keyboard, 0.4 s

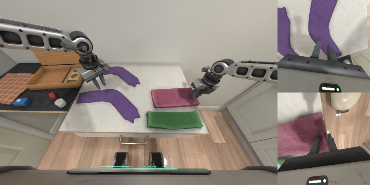R 328 448 323, -12 99 -1, 99 12 6, 26. L -195 353 325, 0 100 0, -66 0 -75, 22. Base. Head 0 52. Camera 572, 0 79 62, 100 0 0

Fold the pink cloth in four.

R> a12 f1 s1 x19
